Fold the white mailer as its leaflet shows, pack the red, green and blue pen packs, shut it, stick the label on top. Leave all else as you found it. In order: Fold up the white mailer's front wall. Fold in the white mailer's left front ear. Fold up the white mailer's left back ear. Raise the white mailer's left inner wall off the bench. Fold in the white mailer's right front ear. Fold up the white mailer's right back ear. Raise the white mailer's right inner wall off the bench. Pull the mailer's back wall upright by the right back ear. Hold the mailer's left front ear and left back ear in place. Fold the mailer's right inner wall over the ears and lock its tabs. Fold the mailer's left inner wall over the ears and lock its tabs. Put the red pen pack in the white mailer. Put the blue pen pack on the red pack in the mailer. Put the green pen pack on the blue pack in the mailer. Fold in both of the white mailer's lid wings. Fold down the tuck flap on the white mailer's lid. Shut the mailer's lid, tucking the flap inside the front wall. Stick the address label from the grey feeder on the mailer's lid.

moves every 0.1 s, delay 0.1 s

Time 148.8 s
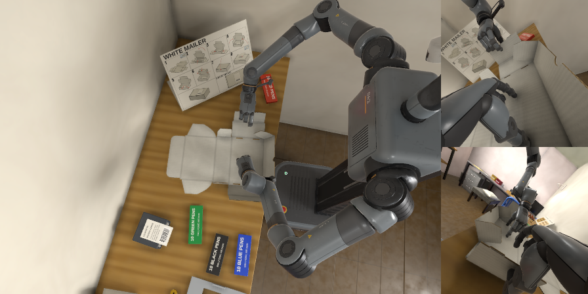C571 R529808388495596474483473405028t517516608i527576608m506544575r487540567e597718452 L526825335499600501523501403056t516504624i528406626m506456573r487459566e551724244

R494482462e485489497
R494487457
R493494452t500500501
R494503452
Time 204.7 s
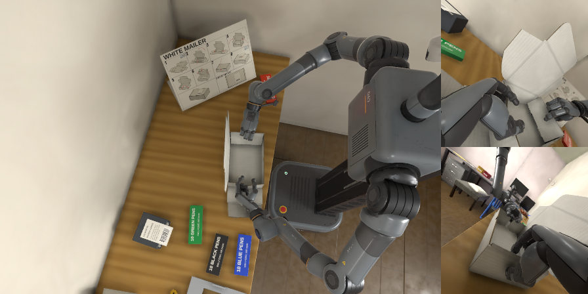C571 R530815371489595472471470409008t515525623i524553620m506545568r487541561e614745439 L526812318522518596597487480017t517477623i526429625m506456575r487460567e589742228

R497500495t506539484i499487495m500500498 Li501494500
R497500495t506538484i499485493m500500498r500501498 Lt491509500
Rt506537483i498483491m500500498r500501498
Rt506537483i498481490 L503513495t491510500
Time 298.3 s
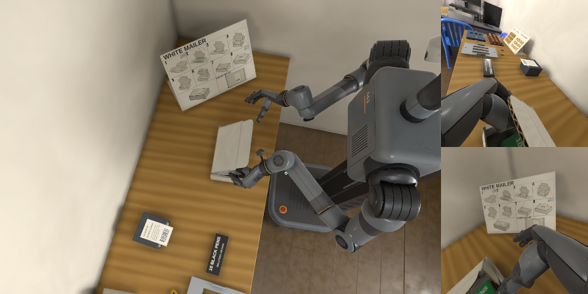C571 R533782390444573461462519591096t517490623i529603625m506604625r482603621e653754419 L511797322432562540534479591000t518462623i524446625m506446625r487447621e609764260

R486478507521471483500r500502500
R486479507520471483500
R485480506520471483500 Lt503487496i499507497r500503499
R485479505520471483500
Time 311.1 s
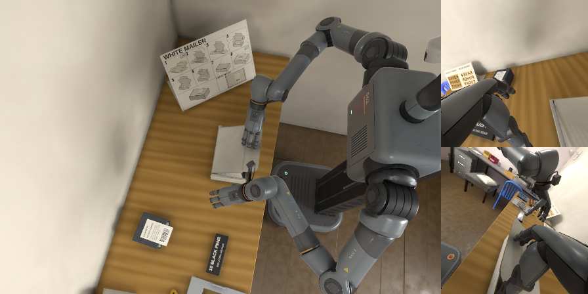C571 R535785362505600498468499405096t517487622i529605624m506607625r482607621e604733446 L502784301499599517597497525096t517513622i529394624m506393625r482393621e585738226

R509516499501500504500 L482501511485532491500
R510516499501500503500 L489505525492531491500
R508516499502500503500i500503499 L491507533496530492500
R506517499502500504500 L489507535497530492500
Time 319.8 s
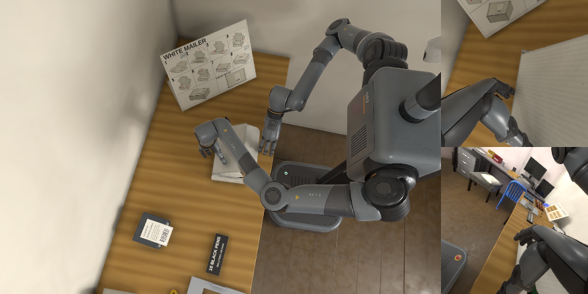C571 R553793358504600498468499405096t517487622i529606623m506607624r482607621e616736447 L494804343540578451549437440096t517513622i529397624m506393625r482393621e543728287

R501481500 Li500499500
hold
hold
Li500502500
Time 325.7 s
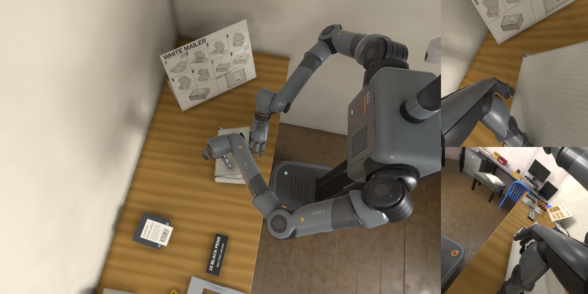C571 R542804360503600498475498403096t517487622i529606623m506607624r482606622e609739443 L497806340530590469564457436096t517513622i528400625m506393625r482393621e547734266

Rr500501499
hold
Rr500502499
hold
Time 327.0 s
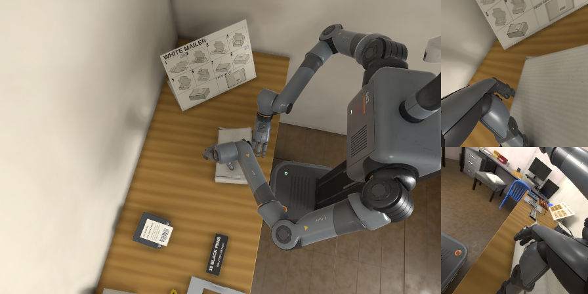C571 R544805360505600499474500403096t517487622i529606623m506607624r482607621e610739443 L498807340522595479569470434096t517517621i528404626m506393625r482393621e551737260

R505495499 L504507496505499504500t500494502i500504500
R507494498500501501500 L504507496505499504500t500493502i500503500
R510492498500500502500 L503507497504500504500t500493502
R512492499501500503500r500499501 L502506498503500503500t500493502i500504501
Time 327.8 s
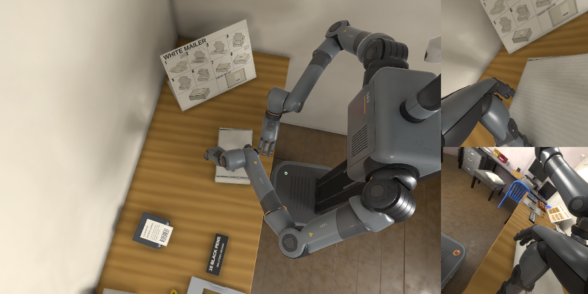C571 R550800359499600499473499404096t517487622i529606623m506607624r482608621e616738446 L499809340513598488573483434096t517514621i528403626m506393625r482393621e557740254

L501507498502501502500t500492502i500502500
R500500500 L501506498502500502500
Lt499491503i500501500
hold
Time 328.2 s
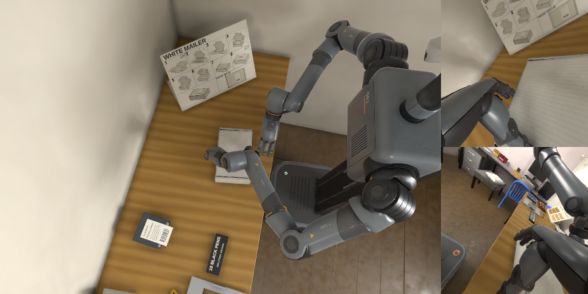C571 R550800359500600499473499404096t517487622i529606623m506607624r482607621e616738446 L499809340510599491573486433096t517514621i528403626m506393625r482393621e558741253

Li500501500
Li500502501
hold
R499500500 Li500502500
R498501500 Li500501500
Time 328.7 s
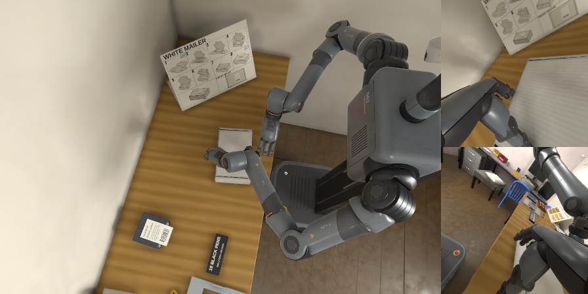C571 R550800359500600499473499404096t517487622i529606623m506607624r482607621e616738446 L499809340510599491573486433096t517513622i528402626m506393625r482393621e558741253

Lt499492502
R499500500
Lt499491502i500501500
Li500501500
Li500500499
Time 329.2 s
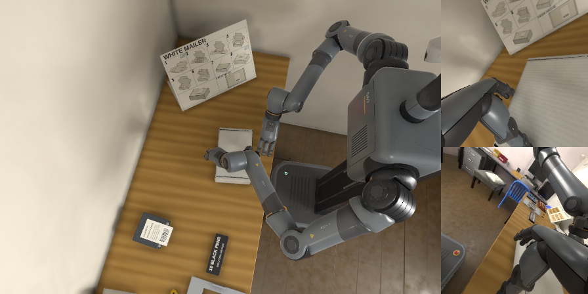C571 R550800359500600499473499404096t517487622i529606623m506607624r482607621e616738446 L499809340511599490573486433096t517513622i528402625m506393625r482393621e558741253

Li500501500
Lt499492501
Lt499493501
Lt499495501i500502501
Li500503501
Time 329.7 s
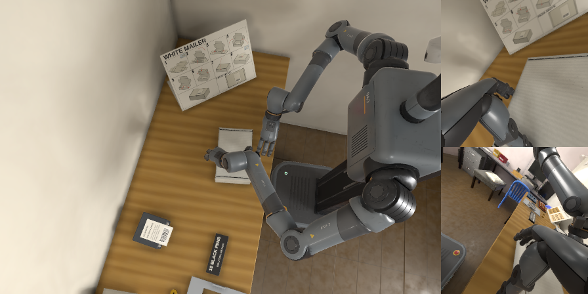C571 R550800359500600499473499404096t517487622i529606623m506607624r482607621e616738446 L499810339511599490573486434096t517512622i528401625m506393625r482393621e558741253

hold
Li500504501
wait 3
Li500502500
hold
hold
Li500504501
hold
hold
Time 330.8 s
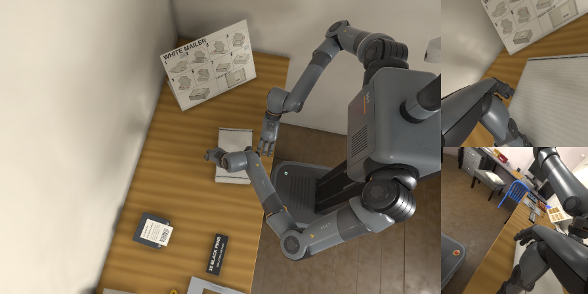C571 R550800359500600499473499404096t517487622i529606623m506607624r482607621e616738446 L499810340510599491573486433096t517512622i528403626m506393625r482393621e558741253

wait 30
Lt500496501
hold
hold
hold
hold
hold
hold
hold
hold
hold
hold
Lt499495501
hold
hold
Li500503501
hold
Li500503500
Li500502500
R497500503500501500500 Lt499496500
R488499517500508500500 L498498500i500504501
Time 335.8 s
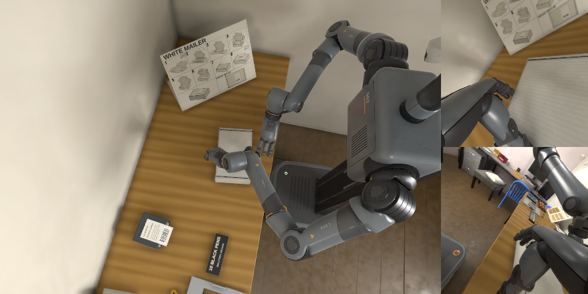C571 R550800359500600499473499404096t517487622i529607623m506607624r482607621e616738446 L499810339510599491573486433096t517512622i528402625m506393625r482393621e558741253

R478497532500515500500 L497492500
R473496540500518500500 L496487501t499496501
R472496541500518500500 L497483499500499501500t500502501
R473496540501518500500 L502472490502492502500t501504500i501493498
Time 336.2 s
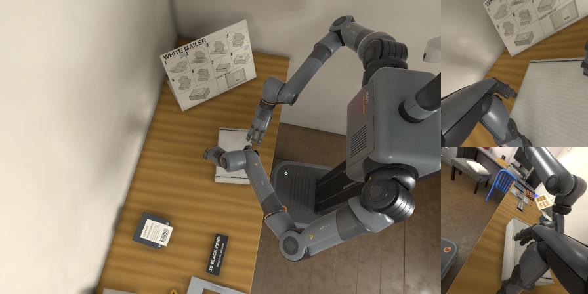C571 R540799373500600499453499412096t517487622i529606623m506607624r482607621e619734449 L497806340510599491573486433092t516508622i528406626m506393625r482393621e558740252

R473492538501517500500t500509502i499492502m500497500r500497500 L505464479503486504500t501492501i500497499m500503499r500503500e513494473
R473478531500510500500t500511502i499489502m500491500r501491500 L496469463504487507500t500484501i500504499m500508499r501508500e517490465
R472464524500503500500m500488500r501489500 L483479452505492510500t500485501i499511500m500511500r501512500
R470457522i500498500m500499500r501494500 L476485446506494511500t500488500i499510499m500513500r501512500
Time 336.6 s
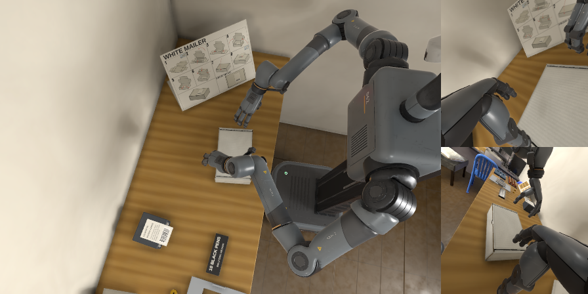C571 R529792389500600499437499422087t517496624i528598625m506601624r483600621e620729451 L496793328503600497584496446080t517499624i528407625m506399624r483399621e562737242

R470457521t500508501i500496501m500501501r500497500 L474486446506495511500t500487500i499510499m500513500r501512500
R471456521t500501500i500499500m500499500 L475485447505495511500t500485500i499511500m500512500r501512500
R474459520t500505501i500497501m500495500 L476485447505495511500t500486500i499513500m500512500r501512500
R484474512t500508501i500496501m500494500r500499500 L477485447505495511500t500495500i499512500m500512500r501512500
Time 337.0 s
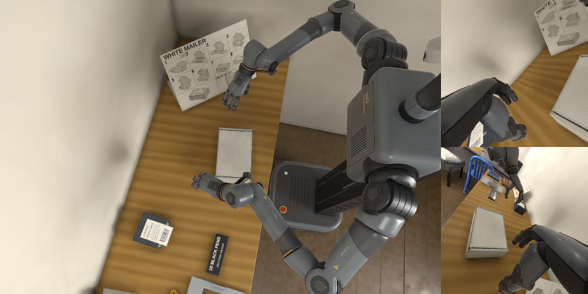C571 R516772398500600500437500422079t517501624i528594625m506598625r483596621e612721455 L485786306486599505587515453049t517483624i527420625m506415624r484415621e572731227

Rt500497499i500500499m500499500 L476486447505495511500t500499500i500505500m500512500r501512500
Rt500498499i500502499 L476486447505495511500t500499500i500503500m500505500r500505500
Rt500493499m500500499 L476486447505494511500t500498500m500505500r500505500
Rm500499500 L476485447505494511500t500501500i500501500m500501500
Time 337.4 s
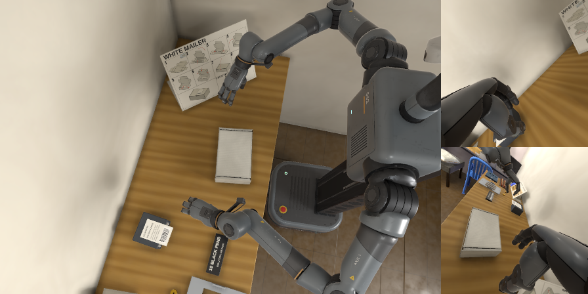C571 R513768400500600500437500422077t517502624i528594625m506596625r483595621e609719455 L474779283469595511586533461035t517479624i526429625m506426625r485427621e582726219

L476486448506495511500t500496499i500503500m500502500
L475486448505495511500t500498500i500501500m500502500
L477487451505495510500t500496500i500502500m500501500
L486492470503497507500t500500501i500499500m500501500
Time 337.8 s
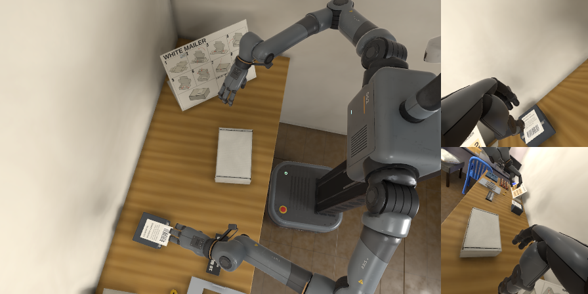C571 R513768400500600500437500422080t517498624i528595625m506595625r483595621e609719455 L462772260454587516582549471030t517476623i526431625m506429624r485429621e587727217

L496498490t500501500
Lt500501500
R500500501
hold
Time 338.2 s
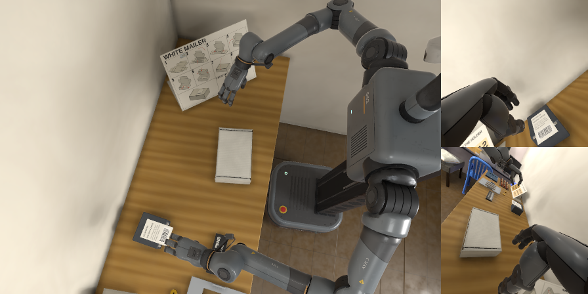C571 R513768400500600500437500422080t517498624i528595625m506595625r483595621e609719455 L460771255450585517580553473030t517476624i526430625m506430624r485429621e588728218

hold
L499500500
hold
hold
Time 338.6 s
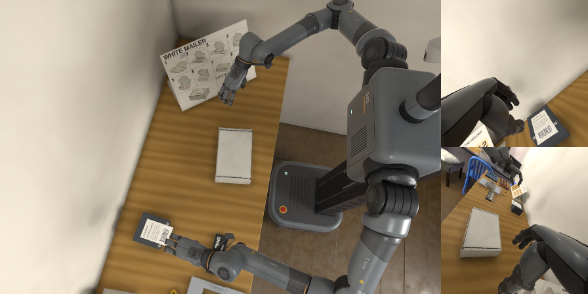C571 R513768400500600500437500422080t517498624i528595625m506595625r483595621e609719455 L460771255450585516580553473030t517476624i526430625m506430624r485429621e588728218

hold
R500502500 L500503500
R500508500e501510499 L500509500e500508500
R500516500e501518500 L500516500e500516500
R500523500e501522500 L500523500e500522500
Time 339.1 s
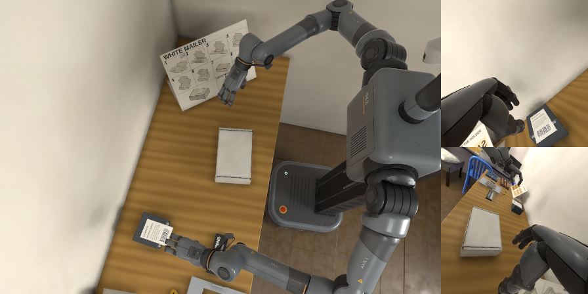C571 R513771400500600500437500422080t517498624i528595625m506595625r483595621e609720455 L460774255450585516580553473030t517476624i526430625m506430624r485429621e588729218

R500526500e501524499 L500526501e500525502
R500523500e501522499 L500523501e500523501
R500520500e500520500 L500520500e500521500
R500520500e500520500 L500520499e500520500
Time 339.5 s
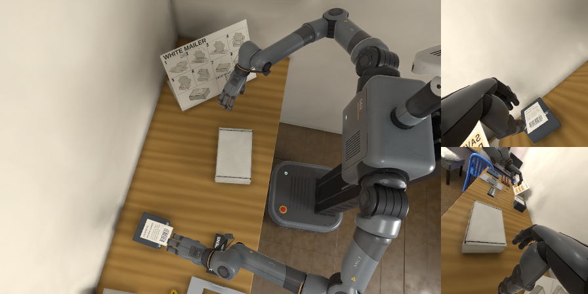C571 R513783400500600500437500422080t517498624i528595625m506595625r483595621e609732454 L460785255450585516580553473030t517476624i526430625m506430624r485429621e588742218

R500519499e500520500 L501519500e500519499
R500513499e500517501 L500513500e500515497
Re500509501 L500506500e500508497
hold
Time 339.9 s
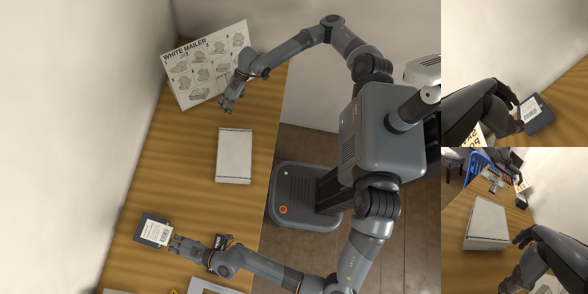C571 R513789400500600500437500422080t517498624i528595625m506595625r483595621e609739455 L460791255450585516581553473030t517476624i526430625m506430624r485429621e588747218

hold
hold
hold
L495511502504500510500t500497500i500503500m500503500r500503500
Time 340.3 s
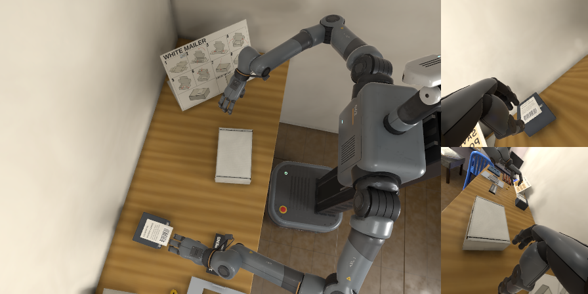C571 R513788400500600500437500422080t517498624i528595625m506595625r483595621e609739455 L460791255450585516580553473030t517476624i526430625m506430624r485429621e588748218

L491522503507500520500t500496499i500502500m500501500
L491531502508499524500t500499500i500499500
L491530503508499525500t500495499i500502500m500501500r500501500
L494521504506499517500t500500501i500501500
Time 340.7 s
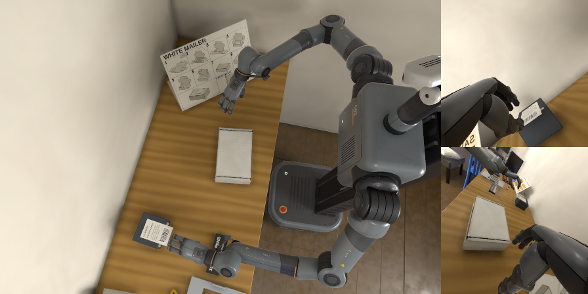C571 R513788399500600500437500422080t517498624i528595625m506595625r483595621e609739455 L456800256429566524562575479026t517474623i526431625m506431624r486432621e591768233

L498509503t500498500i500502500
Lt500502500m500501500
Lt500501500
hold
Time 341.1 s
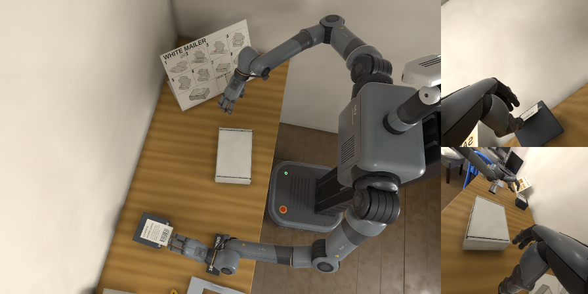C571 R513788400500600500437500422080t517498624i528595625m506595625r483595621e609739455 L454803257422557526554582483023t517473623i525433625m506433624r486432621e589774243

hold
L495506501t500498500i500501500r500501500
L491512503t500494499i500503500m500501500
L490514504t500499500i500501500
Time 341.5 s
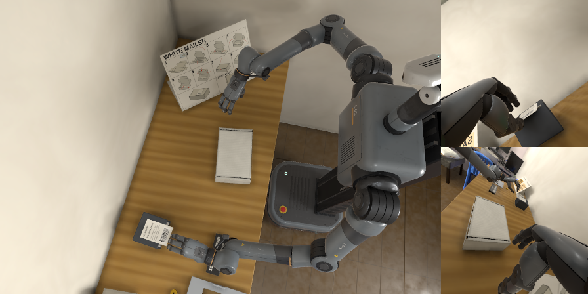C571 R513788400500600500437500422080t517498624i528595625m506595625r483595621e609739455 L453805258422557526555582483023t517472624i525434625m506433624r486433621e588774244

L490513504t500501500
L490508503i500499500
L490503503
L490501503
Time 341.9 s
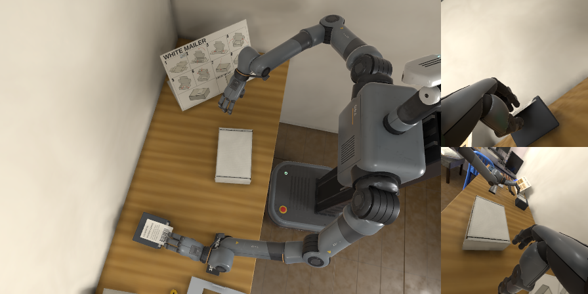C571 R513788400500600500437500422080t517498624i528595625m506595625r483595621e609739455 L449809259422557526554582483021t517472623i525434625m506434624r486433621e581774248

L490500503
L490500503
L491501503
L494500502
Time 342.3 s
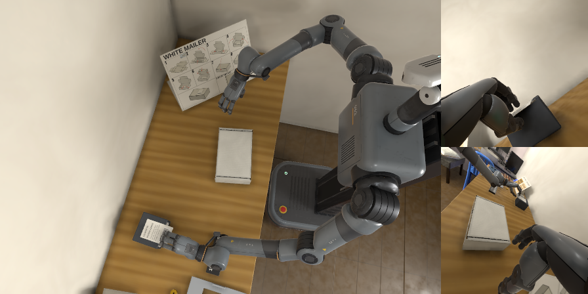C571 R513788400500600500437500422080t517498624i528595625m506595625r483595621e609739455 L444809261422557526554582483022t517472623i525434625m506434624r486433621e576772250

hold
hold
Lt500498500i500503500m500502500r500503500
Lt500496500i500505500m500505500r500505500
Lt500496500r500505500
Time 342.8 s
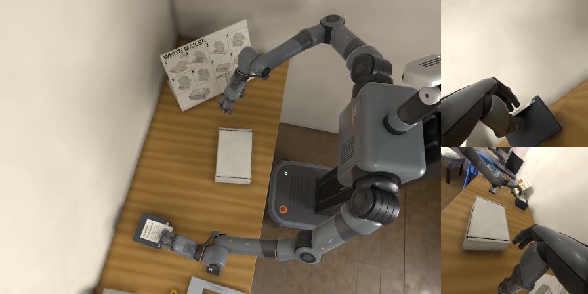C571 R513788400500600500437500422080t517498624i528595625m506595625r483595621e609739455 L443810261422557526555582483021t517472623i525435625m506434624r486434621e574772251

Lt500496500i500505500m500505500r500505500
Lt500496500i500505500m500505500r500505500
Lt500496500i500505500m500505500r500505500
Lt500496500i499505500m500505500r500505500
